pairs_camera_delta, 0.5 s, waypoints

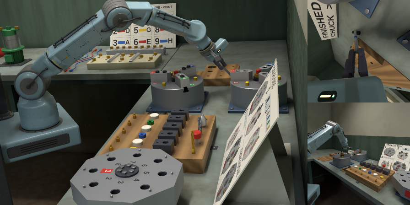R 278 -150 1816, 61 65 45, -70 71 -9, 9. Base. Camera 622, -9 -93 -35

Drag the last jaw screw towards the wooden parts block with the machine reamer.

position x=-9 y=+1 z=-10 rotation rx=-0.1 ry=+0.3 rz=+0.6 grip=-9 | base forward=+0 left=+0 turn_left=+0.0
